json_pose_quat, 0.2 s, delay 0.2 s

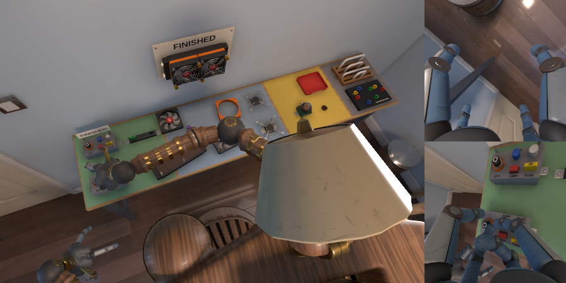R 457 540 958, 31 49 -82, -44 -69 -58, 0, tips 0 -45 179, 9 -1 178, 0 -26 113, -11 -2 179. L 167 680 734, 18 -17 -97, -98 -6 -17, 195, tips 0 110 179, 110 0 179, 0 -110 179, -110 0 179. Base. Camera 75 211 2048, 37 -15 -92, -23 -97 7
{"right": {"position": [0.457, 0.540, 0.958], "rotation": [0.291, -0.915, 0.267, -0.083], "gripper": 0.000, "thumb": [0.000, -0.045, 0.179], "index": [0.009, -0.001, 0.178], "middle": [0.000, -0.026, 0.113], "ring": [-0.011, -0.002, 0.179]}, "left": {"position": [0.167, 0.680, 0.734], "rotation": [0.000, -0.717, 0.686, -0.123], "gripper": 0.195, "thumb": [0.000, 0.110, 0.179], "index": [0.110, 0.000, 0.179], "middle": [0.000, -0.110, 0.179], "ring": [-0.110, 0.000, 0.179]}, "base": [0.000, 0.000, 0.000]}

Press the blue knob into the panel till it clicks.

{"right": {"position": [0.464, 0.529, 0.937], "rotation": [0.289, -0.915, 0.267, -0.083], "index": [0.010, -0.001, 0.178], "ring": [-0.010, 0.000, 0.179]}, "left": {"position": [0.168, 0.680, 0.733]}}
